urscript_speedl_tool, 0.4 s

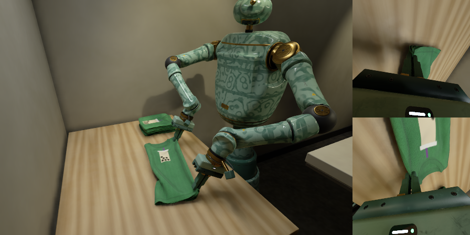R -2 517 885, -40 91 -10, -89 -41 -20, 4. L 76 514 538, -46 88 -10, -86 -47 -20, 4. Base. Camera 560, 0 40 92, 100 0 0

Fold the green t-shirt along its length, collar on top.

speedl(in_tool([0.000, -0.005, 0.000, 0.00, 0.00, 0.02]), a=5) # right
rq_move(255) # right
speedl(in_tool([0.000, -0.006, -0.001, -0.01, -0.02, 0.02]), a=5) # left
rq_move(243) # left
set_base([0.000, 0.000, 0.000])
